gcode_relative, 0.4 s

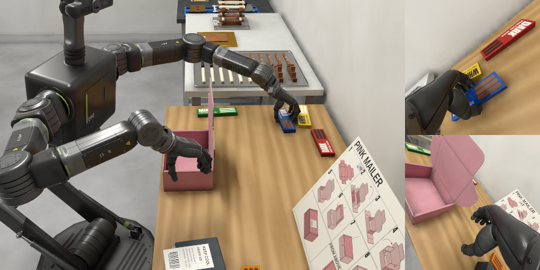R 496 -201 172, 6 6 -100, 64 76 8, 66, tips 15 6 124, 21 88 125, 4 87 125, -13 88 121, -28 90 109. L 674 440 15, 0 0 -100, -93 -36 0, 43, tips 16 -17 125, 21 -75 125, 4 -75 125, -13 -74 122, -27 -72 110. Base. Camera 838 -1091 896, -27 80 -54, 95 32 0

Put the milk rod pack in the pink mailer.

T1 G91 G1 X0.0 Y0.0 Z0.0 A0.0 B0.0 C0.0 S66.2
T2 G91 G1 X0.2 Y-0.3 Z1.3 A0.0 B0.0 C0.0 S28.3
